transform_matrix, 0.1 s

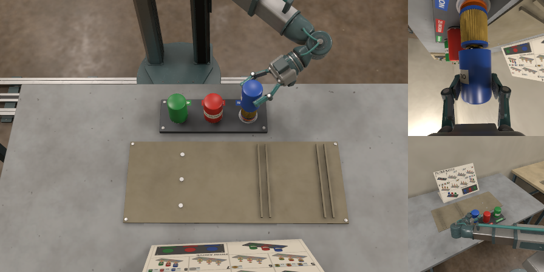R 562 282 149, 47 -81 -34, 87 50 0, 57. Base. Camera 1167 167 1167, -42 -2 -91, 0 100 -2
matrix: -0.170 0.865 0.471 0.562 0.293 0.501 -0.814 0.282 -0.941 0.000 -0.339 0.149; gripper: 0.057
base: 0.000 0.000 0.000

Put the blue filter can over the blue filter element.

matrix: -0.171 0.866 0.471 0.562 0.297 0.501 -0.813 0.282 -0.939 0.000 -0.343 0.144; gripper: 0.049
